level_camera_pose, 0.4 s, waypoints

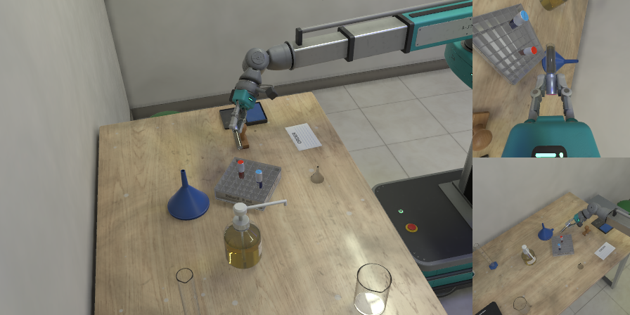R -50 795 1104, -32 57 -76, -52 -77 -36, 16. Camera 958, -4 63 77, 100 6 0
R487699526468557424448423464016

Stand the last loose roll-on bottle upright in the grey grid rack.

R491699524459558429472418450000
